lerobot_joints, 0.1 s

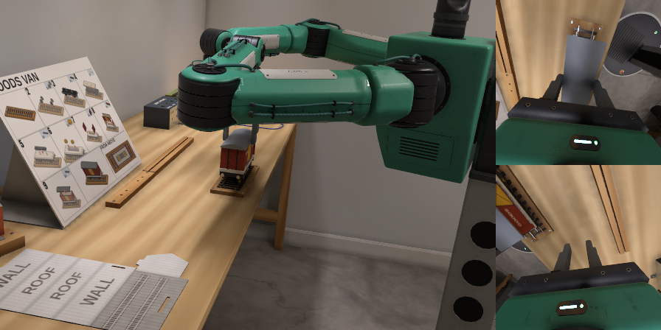R joints 96 4 -94 76 -84 88 -18, 606 92 111, 0 0 -100, 100 0 0, 30. L joints 87 50 -81 125 92 -96 3, 463 195 114, 0 0 -100, -95 -31 0, 59. Torso joints 593. Base. Camera -123 1309 463, 42 -85 -32, -88 -47 8
{"right_j1.pos": 95.8, "right_j2.pos": 3.5, "right_j3.pos": -93.9, "right_j4.pos": 76.0, "right_j5.pos": -83.8, "right_j6.pos": 88.0, "right_j7.pos": -17.6, "right_grip.pos": 27, "left_j1.pos": 87.0, "left_j2.pos": 50.0, "left_j3.pos": -81.2, "left_j4.pos": 124.6, "left_j5.pos": 92.1, "left_j6.pos": -96.2, "left_j7.pos": 2.5, "left_grip.pos": 54, "t1.pos": 593.1, "forward.pos": 0.0, "left.pos": 0.0, "turn_left.pos": 0.0}

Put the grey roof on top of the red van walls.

{"right_j1.pos": 95.8, "right_j2.pos": 3.5, "right_j3.pos": -93.9, "right_j4.pos": 75.9, "right_j5.pos": -83.8, "right_j6.pos": 88.0, "right_j7.pos": -17.6, "right_grip.pos": 27, "left_j1.pos": 86.6, "left_j2.pos": 50.0, "left_j3.pos": -81.5, "left_j4.pos": 124.7, "left_j5.pos": 91.6, "left_j6.pos": -95.9, "left_j7.pos": 2.6, "left_grip.pos": 49, "t1.pos": 593.1, "forward.pos": 0.0, "left.pos": 0.0, "turn_left.pos": 0.0}
